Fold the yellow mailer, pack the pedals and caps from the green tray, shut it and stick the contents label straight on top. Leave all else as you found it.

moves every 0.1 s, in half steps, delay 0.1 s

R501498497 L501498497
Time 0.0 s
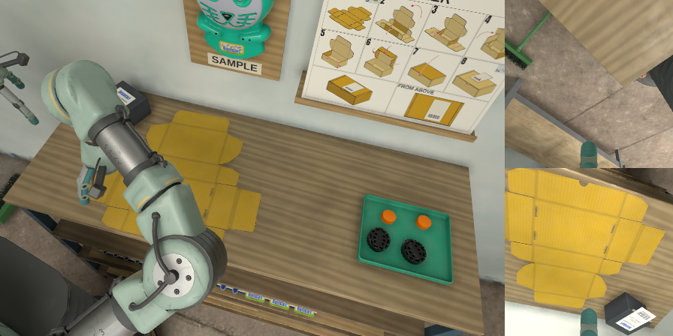C558 R442650333500600500411500546142t500418647i571541647m429541647e481616280 L352669396500600500589500454142t500582647i571459647m429459647e288626372

R501494497 L501492497
R501482497e499484503 L501480497e506484501
R498464497e499468503 L499462498e504466502
R498444497e498450504 L499446498e504450502
R498434497e495440503 L498434497e506442501
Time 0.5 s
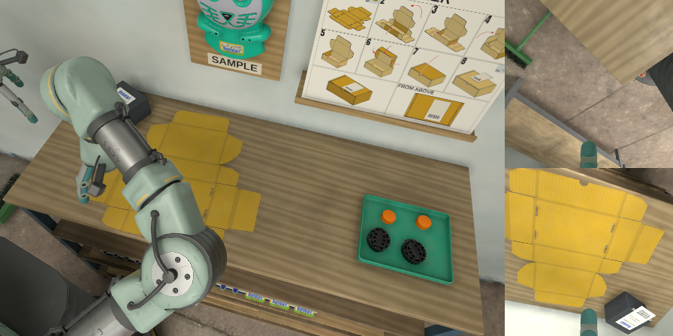C558 R443648333500600500411500546142t500418647i571541647m429541647e481613280 L352667396500600500589500454142t500582647i571459647m429459647e288624372

R501436497e497442502 L500436496e507442500
R501440497e497446502 L501440497e507444500
R501450497e499454503 L501450497e507452503
R501452497e499454503 L501450497e506454501
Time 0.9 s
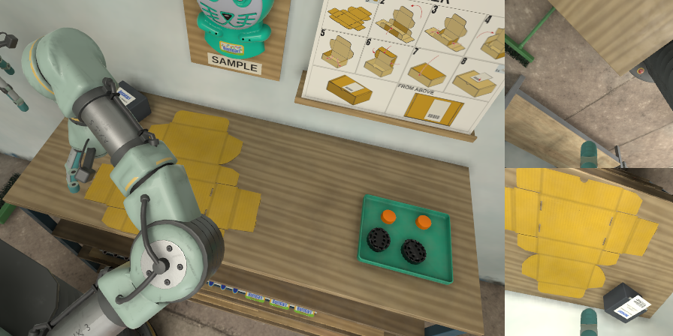C558 R442635333500600500411500546142t500418647i571541647m429541647e481601280 L352655396500600500589500454142t500582647i571459647m429459647e288611371

R499454498e500456504 L501452497e505456504
R501456497e503458505 L499456498e503456505
R501468497e506468506 L499468498e502466506
hold
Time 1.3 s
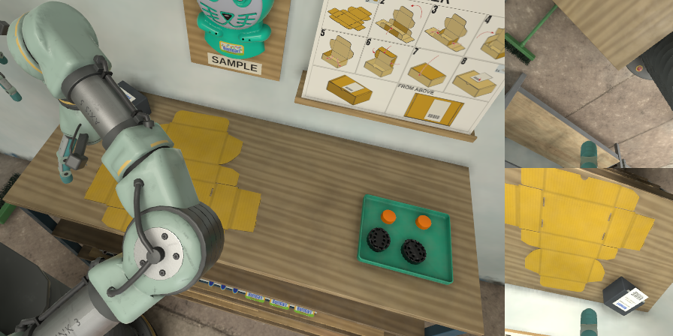C558 R442628333500600500411500546142t500418647i571541647m429541647e481594280 L352648396500600500589500454142t500582647i571459647m429459647e288605372

hold
hold
R499496498
L500494496
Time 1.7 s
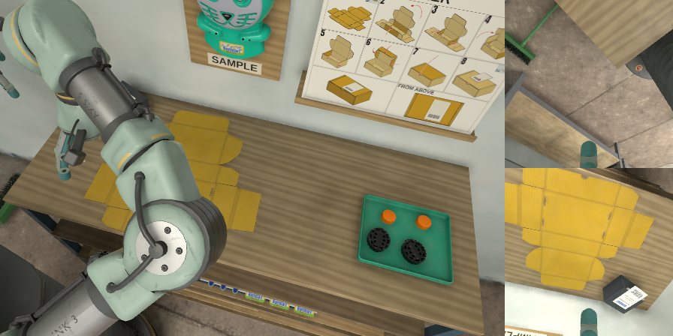C558 R443627333500600500411500546142t500418647i571541647m429541647e482592280 L352646396500600500589500454142t500582647i571459647m429459647e287603372

hold
B501498501
B503492505
B506481512
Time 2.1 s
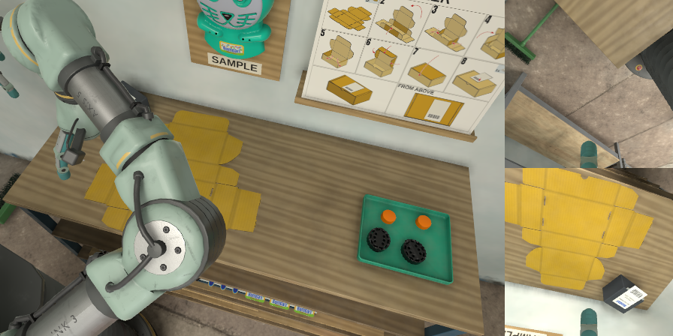C558 R442627333500600500411500546142t500418647i571541647m429541647e483592281 L352646396500600500589500454142t500582647i571459647m429459647e288603371

B511468519
B515456526
B519447531
B521441536
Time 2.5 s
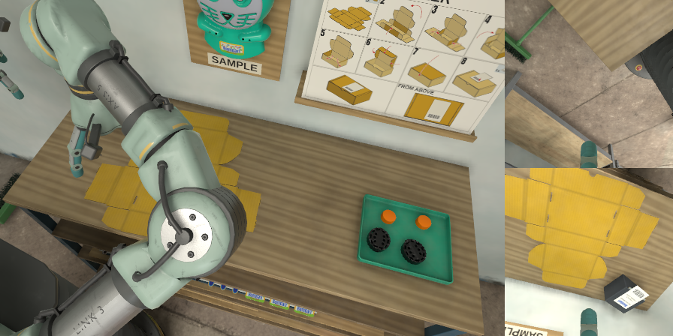C558 R452626336500600500409500541142t500418647i571541647m429541647e498592286 L358646393500600500591500459142t500582647i571459647m429459647e298603365

B523436539
B524434541
R493496497 B524434540
B523437538
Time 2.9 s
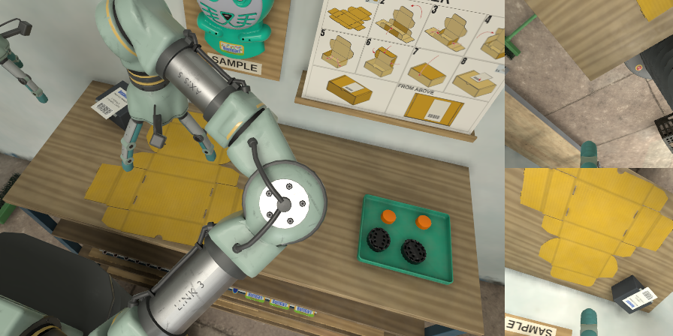C558 R468627342500600500405500532142t500418647i571541647m429541647e515592295 L369646389500600500595500468142t500582647i571459647m429459647e309603356

B521442535
B518449531
B515457526
B511468519
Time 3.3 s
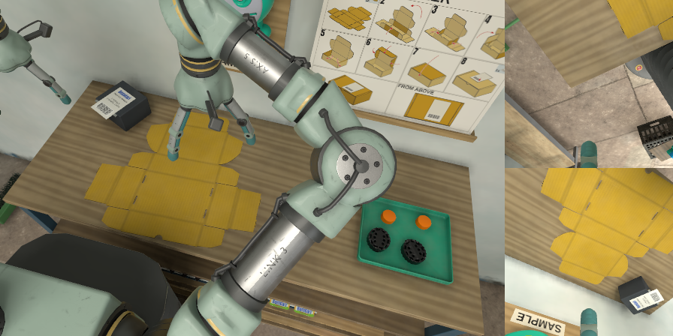C558 R485627349500600500403500522142t500418647i571541647m429541647e535592308 L382646387500600500597500477142t500582647i571459647m429459647e324603348

B507480512
hold
hold
hold
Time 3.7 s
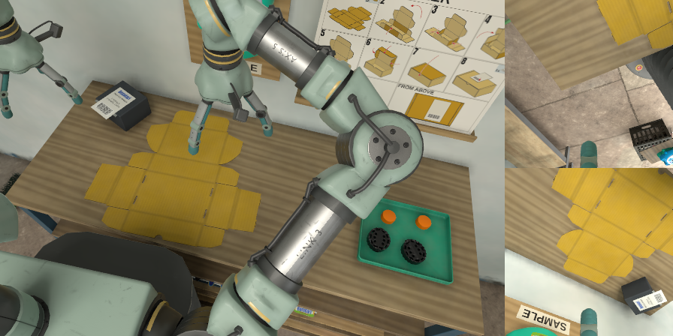C558 R491627353500600500402500519142t500418647i571541647m429541647e542592313 L386646386500600500598500481142t500582647i571459647m429459647e330603345

hold
hold
hold
hold
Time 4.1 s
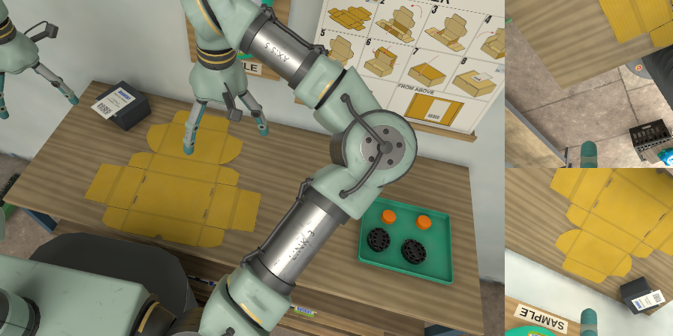C558 R489626352500600500402500519142t500418647i571541647m429541647e542592313 L385646386500600500598500481142t500582647i571459647m429459647e330603345

hold
hold
R507538512502500506500
R518582529503500512500
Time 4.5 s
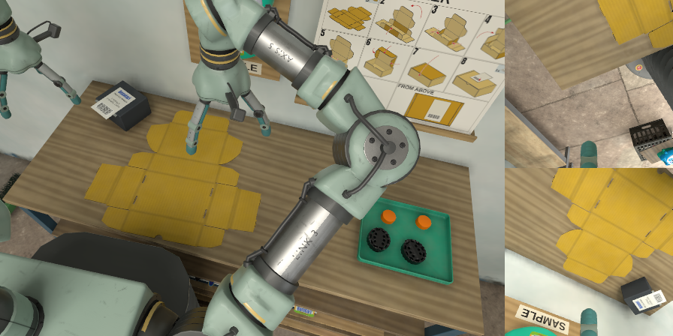C558 R490627353500600500402500519142t500418647i571541647m429541647e542592313 L385646386500600500598500481142t500582647i571459647m429459647e330603345

R528618544503500519500
R530622547504500521500
R529620546504500521500
R527620542506500520500
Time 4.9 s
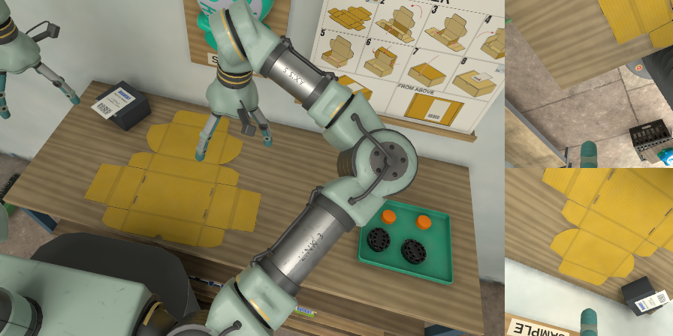C558 R493643359491600501402491519142t500418647i571541647m429541647e549607315 L385646387500600500598500481142t500582647i571459647m429459647e330603345

R527618542506500520500
R528620544506500520500
R528620544506500520500
R526618545505500518500
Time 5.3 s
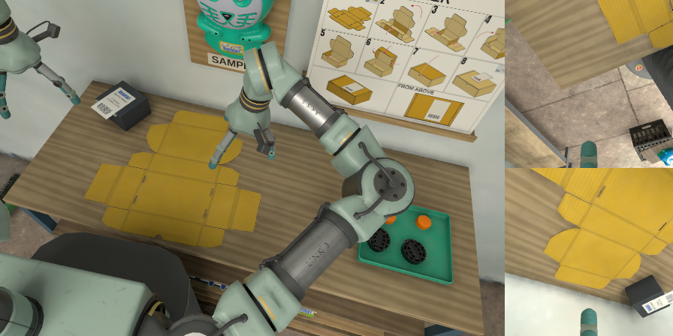C558 R497665367479598504404478518142t500418647i571541647m429541647e555625315 L385646386500600500598500481142t500582647i571459647m429459647e330603345

R523606540503500517500
R519588530504500514500
R512554519
hold
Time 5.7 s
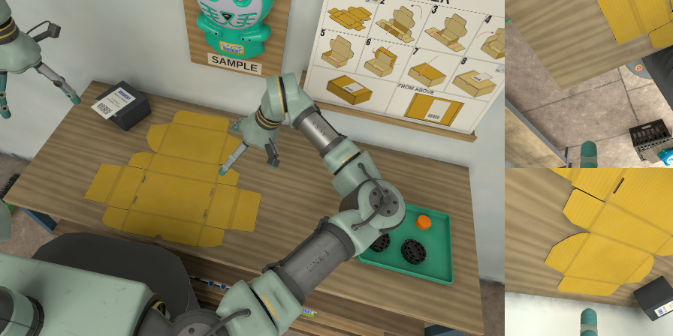C558 R501684375468595505407468517142t500418647i571541647m429541647e557640313 L385646386500600500598500481142t500582647i571459647m429459647e330603345

hold
hold
hold
hold
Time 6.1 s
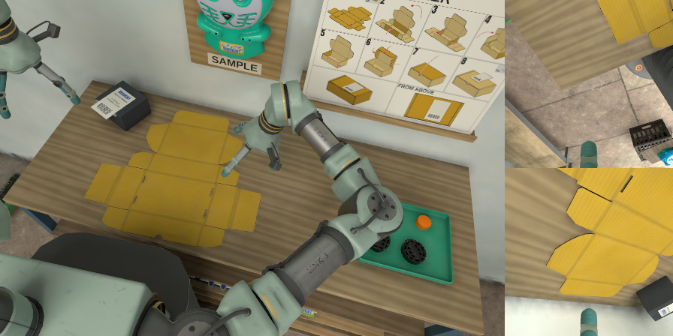C558 R502688376467594506407466517142t500418647i571541647m429541647e558642313 L385646386500600500598500481142t500582647i571459647m429459647e330603345

hold
R500496496
R500494496 L501498497
hold
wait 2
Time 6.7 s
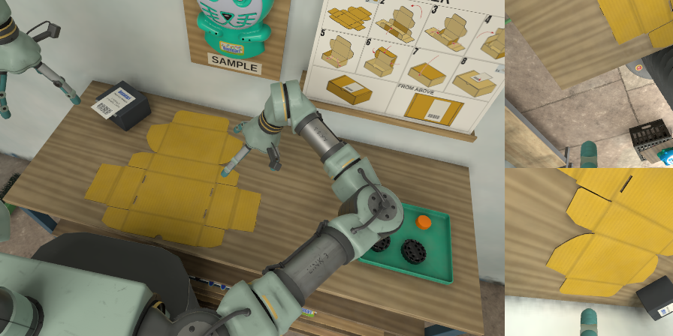C558 R502687376467594506407466517142t500418647i571541647m429541647e558642312 L385646386500600500598500481142t500582647i571459647m429459647e330603345

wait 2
L501500497500496500500
L502502499500492500500
L503504501499486498500
L504506502501480497500
L506508501501476497500
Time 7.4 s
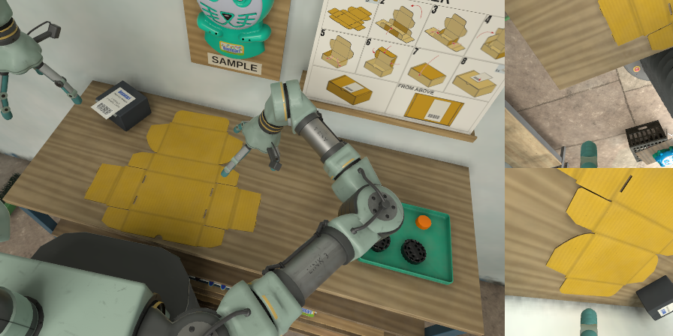C558 R502687376467594506407466517142t500418647i571541647m429541647e558642312 L386647387500600499599500485142t500582647i571459647m429459647e330603346

L507512503501470497500
L509514504499466498500
L510518505498460497500e506514510
L510520505498456497500e505512508
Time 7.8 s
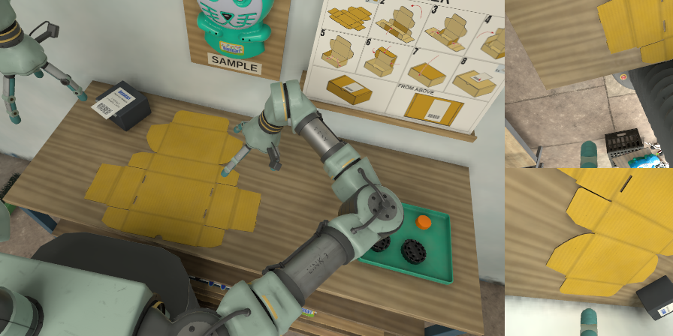C558 R502687376467594506407466517142t500418647i571541647m429541647e558642312 L387649388502600499600498502142t500582647i571459647m429459647e330606347

L510522505497452495500e506514510
L511522507497448495500e505522511
L513524506497444495500e505522511
L516526507497440495500
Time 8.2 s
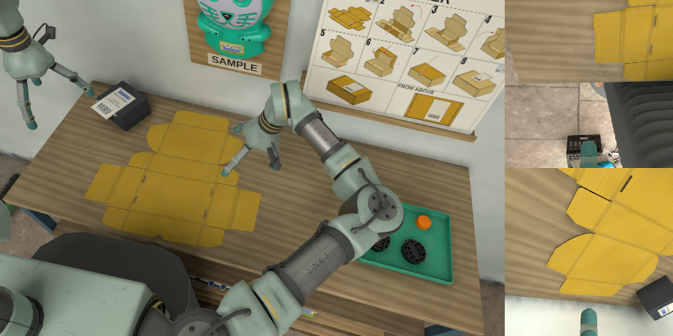C558 R502687376467594506407466517142t500418647i571541647m429541647e558642312 L389654389505600498594496534142t500582647i571459647m429459647e331609348

L516528507497436495500
L516530507494434494500
L516530507493430493500e506528513
L518532505491428494500e507526512
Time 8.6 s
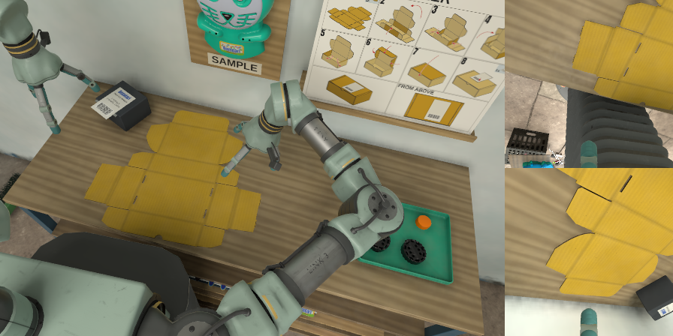C558 R502687376467594506407466517142t500418647i571541647m429541647e558642312 L392658391508600498577495563142t500582647i571459647m429459647e331613350

L518532505491426494500e507526512
L519534504490426495500e507530512
L518532505489426493500e507530512
L519534504487424494500e506530510
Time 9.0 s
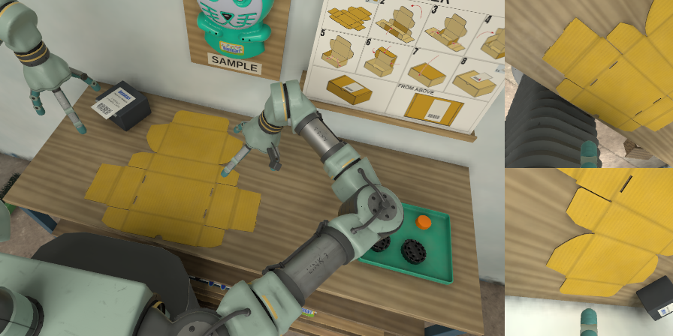C558 R502687376467594506407466517142t500418647i571541647m429541647e558642312 L395664392513599497542497591142t500582647i571459647m429459647e332617351

L517534504486424492500e507532512
L518532503486424492500e506532510
L518532503486426492500e506534510
L517532501484426493500e504528507
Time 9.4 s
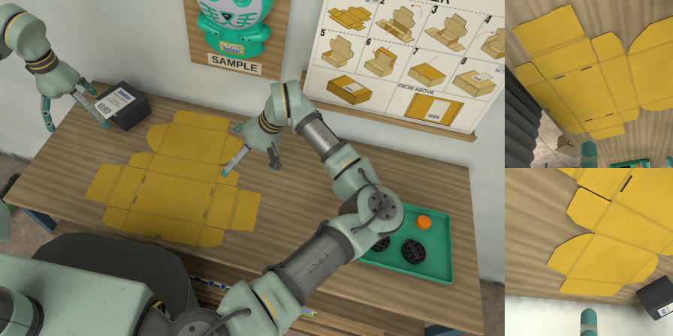C558 R502687376467594506407466517142t500418647i571541647m429541647e558642312 L399671393518598496497504600142t500582647i571459647m429459647e332622353

L517532501482428495500e508528509
L514530500482430495500
L514528500482432495500
L514526500482436495500
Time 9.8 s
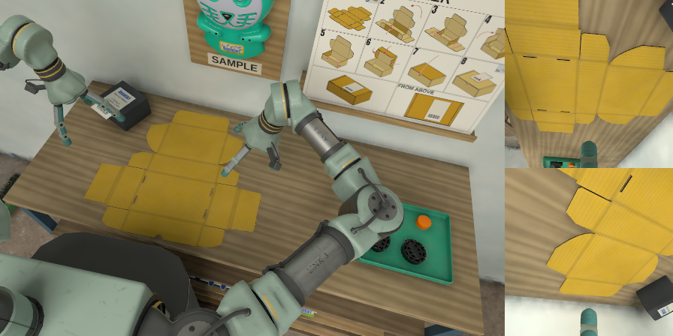C558 R502687376467594506407466517142t500418647i571541647m429541647e558642312 L402677394523597495455515588142t500582647i571459647m429459647e332627354

L514524500483438496500
L513524499483442496500e505522504
L512522497483446496500
L511520498483452496500
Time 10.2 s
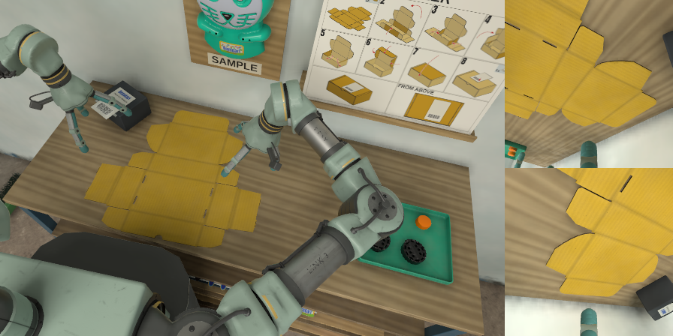C558 R502687376467594506407466517142t500418647i571541647m429541647e558642312 L405682394528596495424526560142t500582647i571459647m429459647e332633354

L511518498483456496500
L509514499486460497500
L508514497489464498500
L506510498490470499500
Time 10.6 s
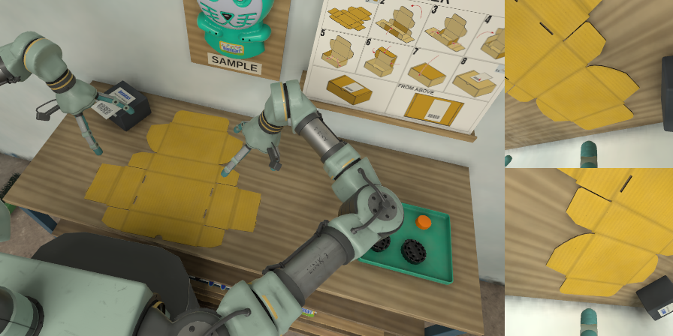C558 R502687376467594506407466517142t500418647i571541647m429541647e558642312 L406685394531595494413531537142t500582647i571459647m429459647e333636354

L505508497492476498500
L505506497492482498500
L502504496494486499500e504500502
hold
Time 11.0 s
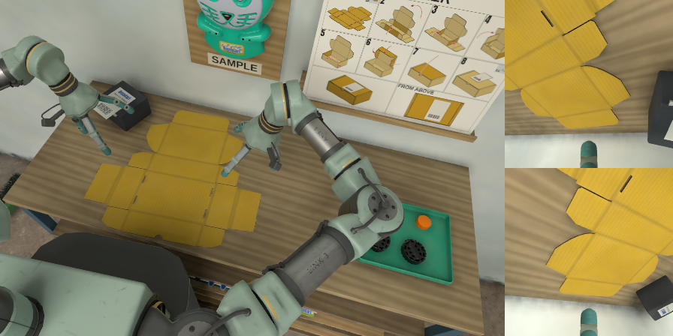C558 R502687376467594506407466517142t500418647i571541647m429541647e558642312 L408688394533594493408534520142t500582647i571459647m429459647e333638354

hold
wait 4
L501496497
L501494497
hold
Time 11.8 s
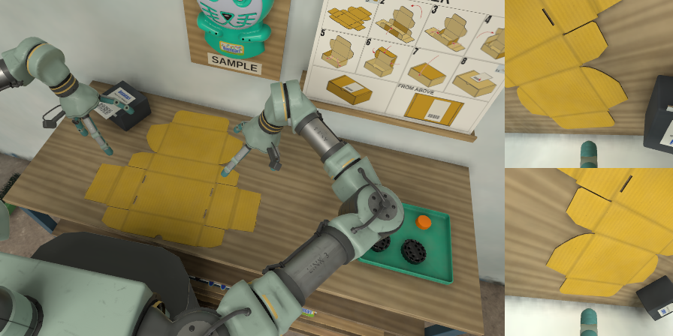C558 R502687376467594506407466517142t500418647i571541647m429541647e558642312 L408688394533594493408534517142t500582647i571459647m429459647e333638354

hold
hold
Lt500499501i499500500m501500500
Lt500479508i490505505m509506505
Lt500446510i477511509m522513509
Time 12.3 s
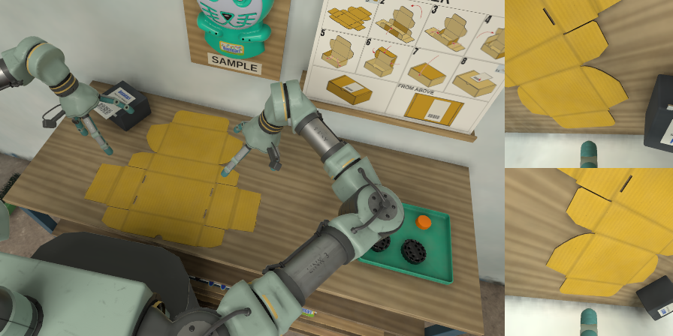C558 R502687376467594506407466517142t500418647i571541647m429541647e558642312 L408688394533594493408534517142t500581647i570459647m430459647e333637354

Lt500418500i458520510m540524510
Lt500406476i450525505m548528505
Lt500435474i463519501m536521501
hold
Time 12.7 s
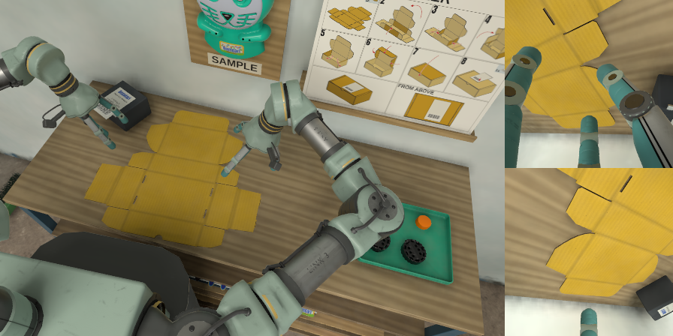C558 R502687376467594506407466517142t500418647i571541647m429541647e558642312 L408688394533594493408534517041t500501651i535476657m463479657e333637354

Lt500491493
Lt500503502i495504496m505503496
Lt500513508i495505483m506503484
Lt500526514i499504465m503501465
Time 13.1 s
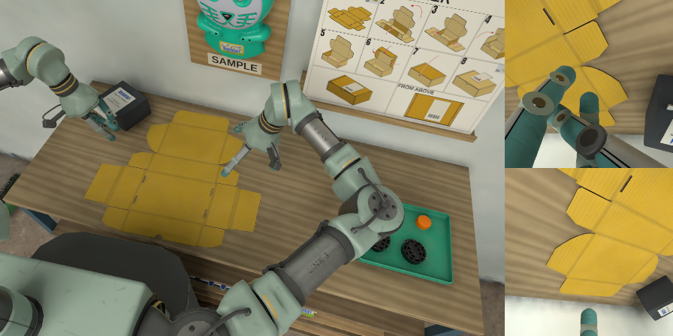C558 R502687376467594506407466517142t500418647i571541647m429541647e558642312 L408688394533594493408534517029t500469632i514488655m484491655e333637354

Lt500523511i505500458m498499458
Lt500521509i506498472m493496472
Lt500516508i502497484
Lt500508503i503498494m497497494
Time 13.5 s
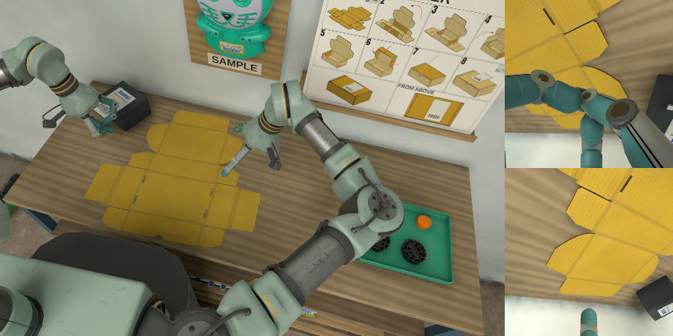C558 R502687376467594506407466517142t500418647i571541647m429541647e558642312 L408688394533594493408534517009t500492644i514493615m487494615e333637354

Lt500503501
Rt500501501 Lt500502500i502499497m499499497
Rt500521507i493497504m507496504
Rt500554510i473487509m526485509
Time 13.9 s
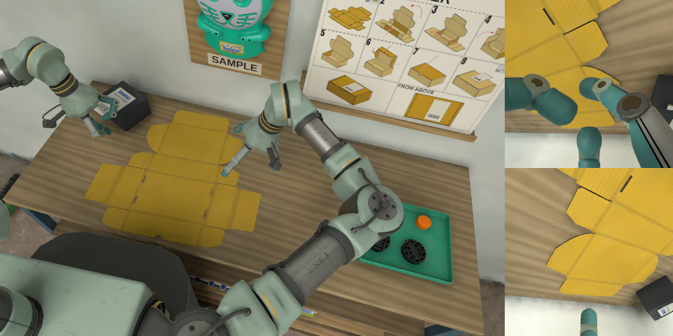C558 R502687376467594506407466517142t500418647i571541647m429541647e558642312 L408688394533594493408534517009t500500647i516491609m484491609e333637354

Rt500582500i452476509m546472509
Rt500596474i452476505m547472505
Rt500565474i467484501m531481501
hold
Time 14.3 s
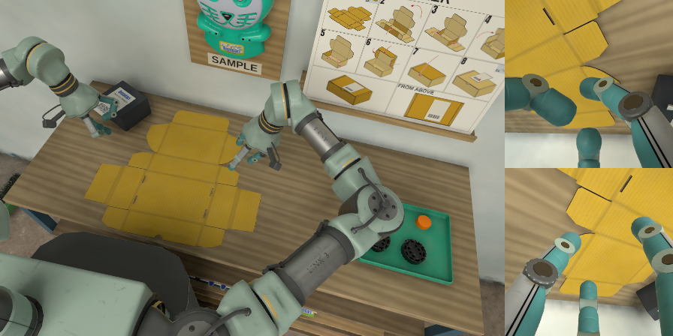C558 R502687376467594506407466517036t500500651i532522657m466519657e558642312 L408688394533594493408534517009t500500647i517490608m484491609e333637354

Rt500507494
Rt500496502i495496496m505498496
Rt500485510i494494484m507497484
Rt500474515i498494465m504499465
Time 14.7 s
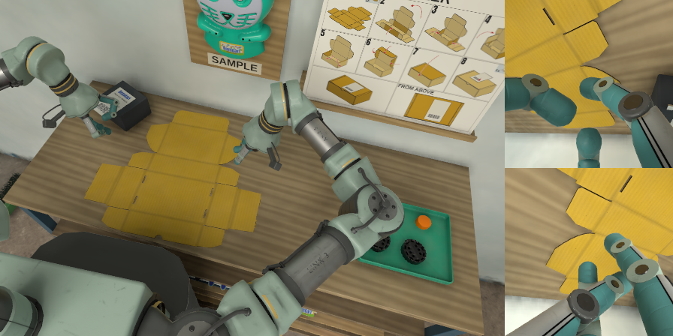C558 R502687376467594506407466517032t500531632i515514655m482509655e558642312 L408688394533594493408534517009t500500647i517490608m484491609e333637354

Rt500474512i504498458m498502458
Ri506502471m495503471
Rt500486506m499504485
Rt500495501i503503497m497502495
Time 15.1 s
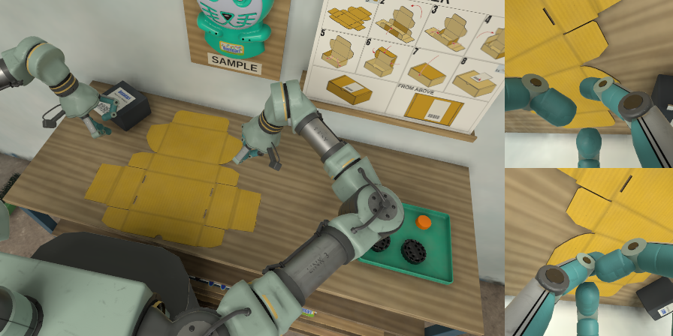C558 R502687376467594506407466517008t500505645i514507615m486507614e558642312 L408688394533594493408534517009t500500647i517490608m484491609e333637354

Ri502502497m498501497
R501508497499500503500i501501496m499501497 L501508497501500497500
R501546494501500509500 L502546496499500491500
R503592493502502515500 L504592495498500485500
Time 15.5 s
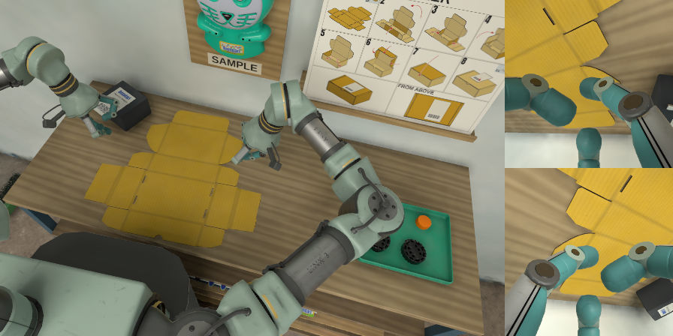C558 R502687376467594506407466517009t500501646i516510609m484509609e558642312 L408688394534594494408534517009t500500647i517490608m484491609e333638354

R503622493505502518500 L504622495497500483500
R504624495505502518500 L505624497498500482500
R502602496 L502600496
R502574496 L500574496500500493500
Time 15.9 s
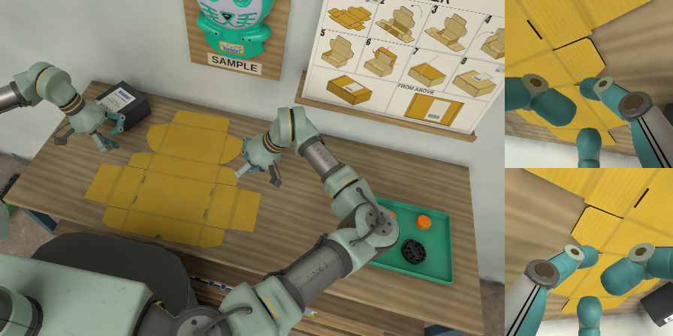C558 R502705376458590508411457517009t500500646i516510608m484510608e559654308 L409706394542590492411543517009t500500647i517490608m484491609e331650352

R499538498 L499538498
L499516498
hold
hold
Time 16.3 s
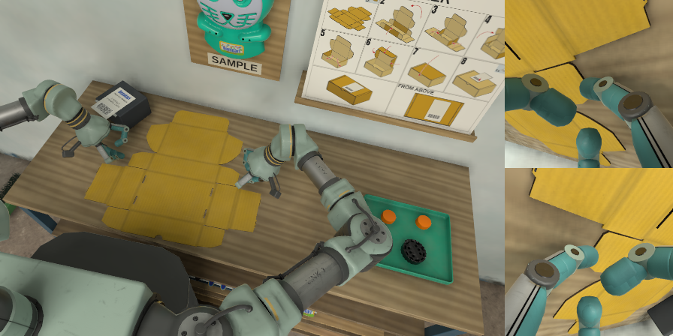C558 R503716376456589509412455517009t500500646i516510608m484510608e558660306 L409716394545589492413546517009t500500647i517490608m484491609e331656351

R501498497 L501498497
R501502497 L501502497
R501508497 L501506497
R499512498 L501510497
R499512498 L501512497
